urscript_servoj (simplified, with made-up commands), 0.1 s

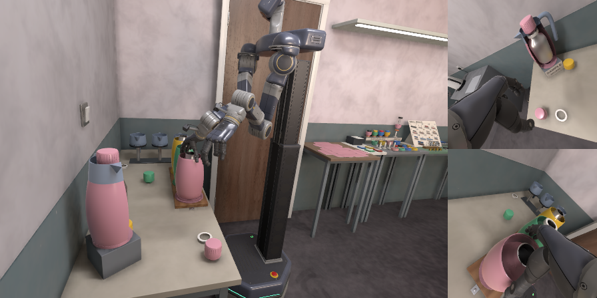R joints -64 43 31 41 -57 -92 116, 450 74 239, 7 1 -100, 39 -92 2, 96, tips 15 -25 117, 21 119 117, 4 118 119, -13 115 117, -28 111 98. L joints -17 13 61 109 -3 -79 -14, 410 425 351, 0 0 -100, -84 -54 0, 64, tips 15 -7 124, 24 -86 125, 7 -86 125, -10 -40 66, -21 -39 60. Torso joints 830. Base. Camera 613 1206 635, -28 -92 -29, -96 27 8
right: servoj([-1.1148, 0.7445, 0.5337, 0.7128, -0.9946, -1.6000, 2.0181])
right: rq_move(0)
right: set_thumb([0.015, -0.025, 0.117])
right: set_index([0.021, 0.119, 0.117])
right: set_middle([0.004, 0.118, 0.119])
right: set_ring([-0.013, 0.115, 0.117])
right: set_little([-0.028, 0.111, 0.098])
left: servoj([-0.3012, 0.2270, 1.0587, 1.9037, -0.0504, -1.3821, -0.2494])
left: rq_move(85)
left: set_thumb([0.015, -0.007, 0.124])
left: set_index([0.024, -0.086, 0.125])
left: set_middle([0.007, -0.086, 0.125])
left: set_ring([-0.010, -0.040, 0.066])
left: set_little([-0.021, -0.039, 0.060])
set_torso([0.830])
set_base([0.000, 0.000, 0.0000])

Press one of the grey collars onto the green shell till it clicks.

right: servoj([-1.1676, 0.6071, 0.4872, 0.9161, -0.9489, -1.4988, 1.7639])
right: set_thumb([0.014, -0.025, 0.116])
right: set_index([0.021, 0.119, 0.116])
right: set_middle([0.004, 0.119, 0.118])
right: set_ring([-0.012, 0.118, 0.115])
right: set_little([-0.028, 0.115, 0.094])
left: servoj([-0.3031, 0.2251, 1.0589, 1.9044, -0.0505, -1.3812, -0.2475])
left: set_middle([0.007, -0.085, 0.125])
